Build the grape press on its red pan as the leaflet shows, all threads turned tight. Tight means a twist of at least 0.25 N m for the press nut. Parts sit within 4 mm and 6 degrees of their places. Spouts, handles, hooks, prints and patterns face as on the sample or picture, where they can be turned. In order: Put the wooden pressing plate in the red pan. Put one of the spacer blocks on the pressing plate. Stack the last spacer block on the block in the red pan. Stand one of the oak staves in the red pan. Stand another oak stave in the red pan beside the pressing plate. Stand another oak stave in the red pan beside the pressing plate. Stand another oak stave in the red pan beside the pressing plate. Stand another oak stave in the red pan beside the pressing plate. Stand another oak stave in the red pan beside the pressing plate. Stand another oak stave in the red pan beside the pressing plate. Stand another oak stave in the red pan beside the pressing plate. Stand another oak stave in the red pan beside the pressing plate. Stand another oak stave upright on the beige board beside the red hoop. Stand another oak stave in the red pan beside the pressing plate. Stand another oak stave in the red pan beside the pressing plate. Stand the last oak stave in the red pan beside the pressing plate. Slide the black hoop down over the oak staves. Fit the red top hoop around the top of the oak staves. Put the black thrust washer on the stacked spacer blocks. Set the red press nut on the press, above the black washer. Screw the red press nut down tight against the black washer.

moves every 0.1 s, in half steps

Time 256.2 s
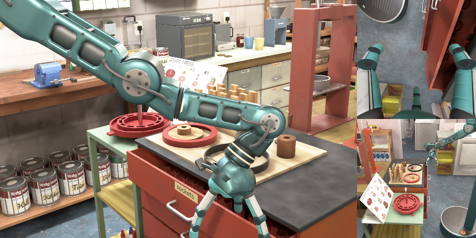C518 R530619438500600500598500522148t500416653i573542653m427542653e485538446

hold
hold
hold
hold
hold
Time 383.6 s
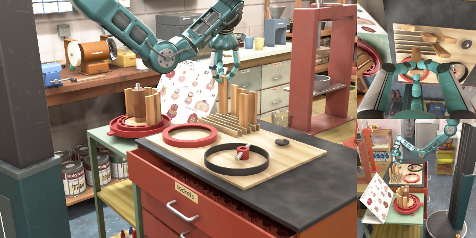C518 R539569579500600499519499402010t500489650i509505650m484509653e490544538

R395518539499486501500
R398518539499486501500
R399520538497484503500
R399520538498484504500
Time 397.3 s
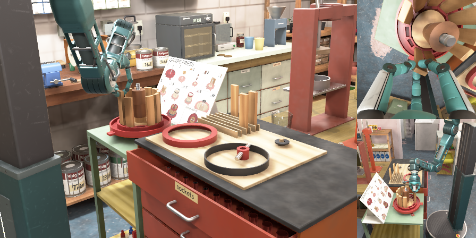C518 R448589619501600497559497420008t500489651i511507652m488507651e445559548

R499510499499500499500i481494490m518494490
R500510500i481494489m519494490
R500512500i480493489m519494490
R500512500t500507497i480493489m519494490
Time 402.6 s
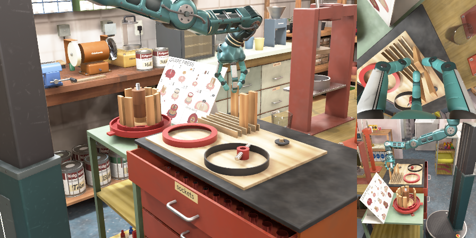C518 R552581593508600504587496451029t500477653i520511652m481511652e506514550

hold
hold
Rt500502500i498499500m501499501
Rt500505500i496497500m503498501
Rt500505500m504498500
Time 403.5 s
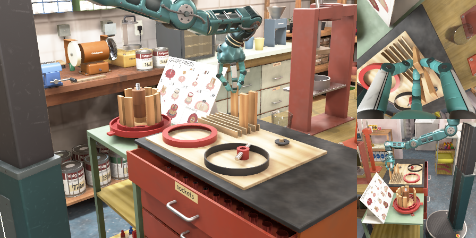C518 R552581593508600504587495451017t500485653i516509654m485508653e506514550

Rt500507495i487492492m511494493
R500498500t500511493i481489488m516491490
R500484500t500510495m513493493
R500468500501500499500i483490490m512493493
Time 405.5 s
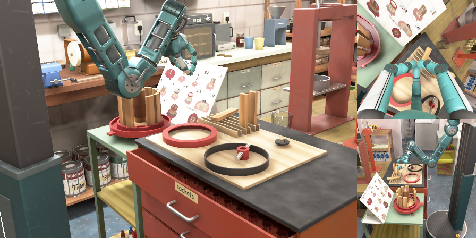C518 R514565596544583534578483439003t500490653i509505653m491505653e465559535

R500500500t500499500i501501500m499501500
R501504499501504504500t500491500i507504500m493504500
R509510498502512509500t500486500i512507500m488507500
R519522494502522517500t500483500i515509500m485509500
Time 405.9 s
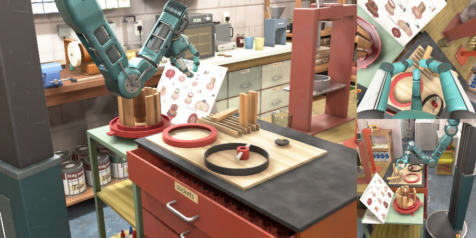C518 R515567596542585532575488435020t500481653i516509653m484509653e466559535

R530532492502530526500t500483500i516509500m484509500
R539542489503542533500t500483500i516509500m484509500
R545550487501552537500t500488500i512507500m488507500
R546554485498556537500
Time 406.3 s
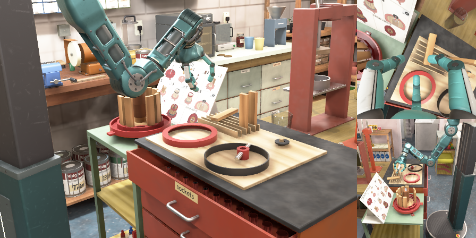C518 R523577593528594521550504414060t500461653i533519653m467519653e469558534

R549554485495558537500
R547554487494560535500
R547554487491560532500
R542548486490554525500
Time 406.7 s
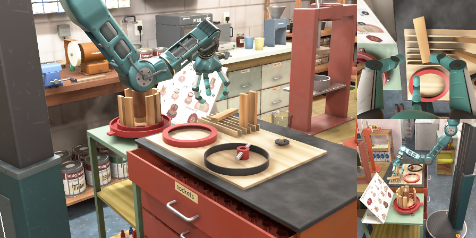C518 R532587590511599509512508401063t500460653i535520653m465520653e475555535

R536540489491546519500
R524530491491534514500
R516518494493522507500
R509510498497512503500
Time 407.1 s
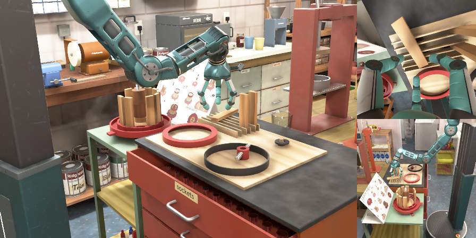C518 R538594588500600500484500401063t500460653i535520653m465520653e479552537

hold
hold
hold
R500510500
R500522500
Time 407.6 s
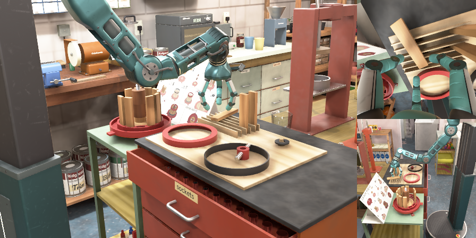C518 R538595588500600501483501401063t500460653i535520653m465520653e479552537

R499528499
R500528500
R499528501
R499524501
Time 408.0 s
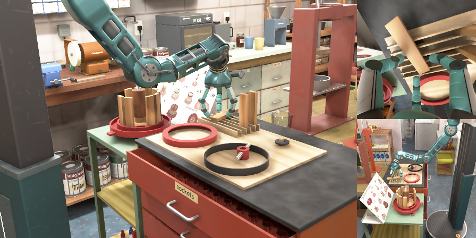C518 R538601588500600500483500401063t500460653i535520653m465520653e479552537

R499514499
hold
R500500500499500501500
hold
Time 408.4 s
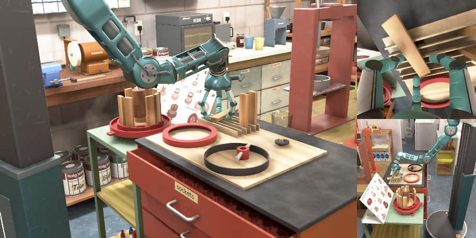C518 R538603588500600500483500401063t500460653i535520653m465520653e478552537

hold
R500500500t500504500i497498500m503498500
Rt500506500i495497500m505497500
Rt500506500
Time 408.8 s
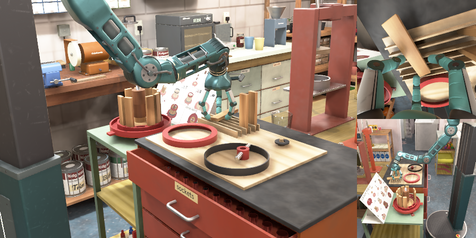C518 R538603588500600500483500401055t500465653i532518653m468518653e479552537

Rt500506500i495497500m505497500
Rt500506500i495497500m505497500
Rt500506500i495497500m505497500
Rt500506500i495497500m505497500
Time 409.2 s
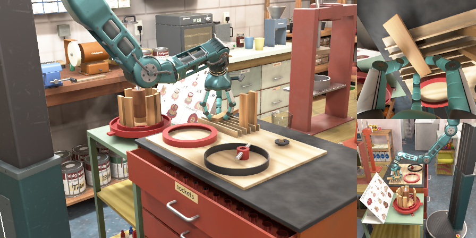C518 R538603588500600500483500401044t500471653i527516653m473515653e479552537

Rt500506500i500500499m505497500
Rt500501499i500500499m505497499
Rt500499499m506497499
Ri499500500m505497500
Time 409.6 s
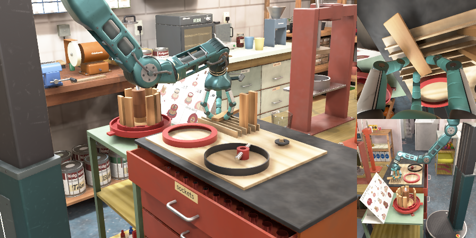C518 R538603588500600500483500401040t500473652i528516653m478512653e479552537

hold
Rt500503499i496498499m504498498
Rt500509497i489494496m509495495
Rt500513495i483490493m514492492
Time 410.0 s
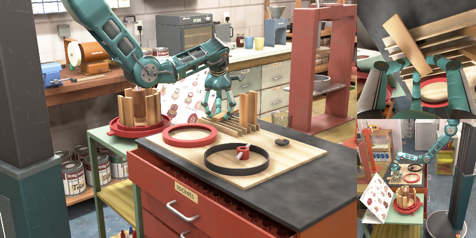C518 R538603588500600500483500401034t500477651i528516652m482510651e479552537

Rt500511496i482490493m514492493
hold
hold
hold
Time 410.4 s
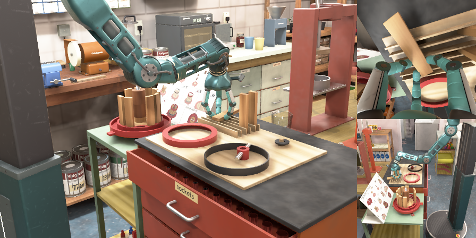C518 R538603588500600500483500401030t500481650i529516653m485509650e479552537

R500482500
R499466499500498497500
R495468486496488490500
R489482467492476483500
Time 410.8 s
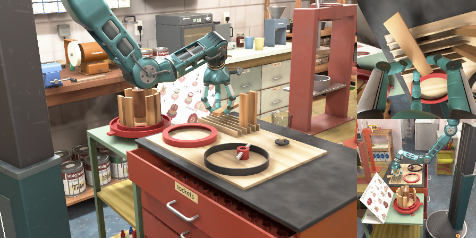C518 R537598586505600498489499401030t500481650i529517653m485509650e478553536

R484494450487464474500
R486500437482454465500
R492500429475448463500
R502494428471446465500
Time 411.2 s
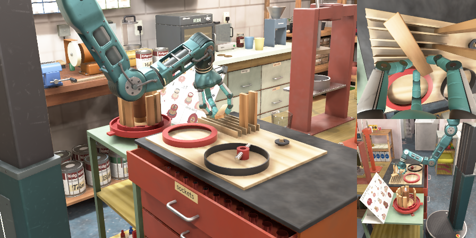C518 R536597571531594490521483404030t500481650i529517653m485509650e468560530

R516488429465446464500
R525482429461450466500
R529476433456452467500
R527472438453454467500
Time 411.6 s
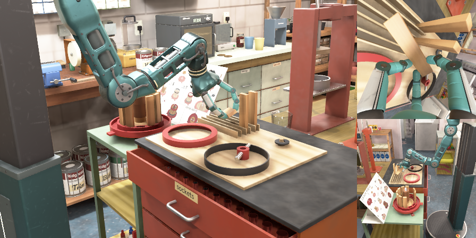C518 R542592556559578482545448427030t500481650i529517653m485509650e462563525

R520468444451458469500
R515464451448462469500
R511464458443466470500
R505466463441468470500
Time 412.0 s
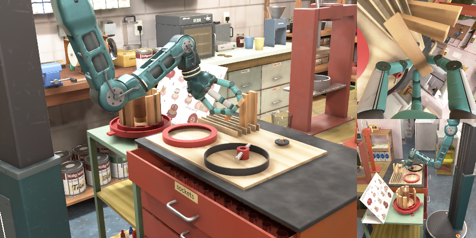C518 R545585546578557476546420462030t500481650i529517653m485509650e456565523

R499470469439472472500
R491474473436478471500
R487480480435482473500
R485490487436486474500
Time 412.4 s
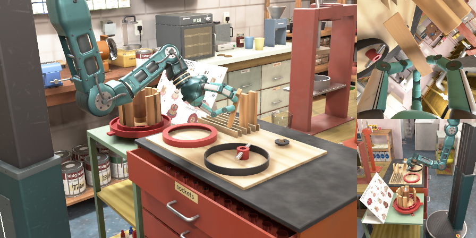C518 R544579540593523471528406517030t500481650i529517653m485509650e447567520

R484510503443492476500
R485528519451496479500
R489536521468498486500
R495534515482500492500
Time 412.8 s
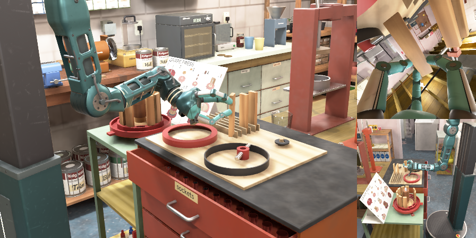C518 R541584543596502471515412546029t500481650i529517653m485509650e444567520

R498522507492500497500
hold
R499500499
hold
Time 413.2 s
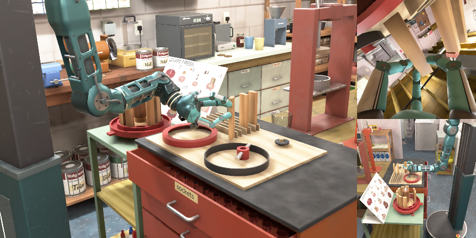C518 R541585544596500471515414548029t500481650i529517653m485509650e444567520

hold
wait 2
R500502497
R500506494503500500500
R500508494504500502500
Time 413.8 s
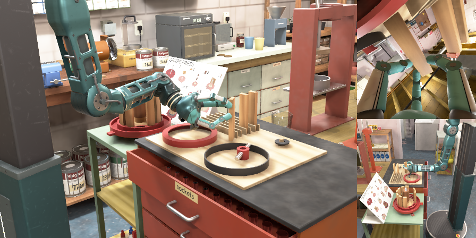C518 R541586543596501471515413547029t500481650i529517653m485509650e444567520

R499508496
R500508497
R500508497
R500506500
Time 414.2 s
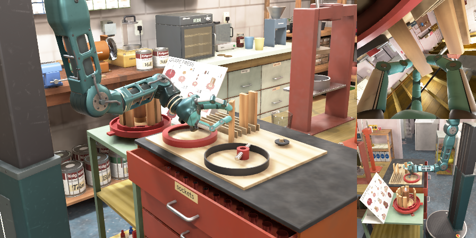C518 R541588543596501471515413546029t500481650i529517653m485509650e444567519

hold
hold
hold
Rt500501499i485491494m507496496
Rt500489502i496498498m493504501
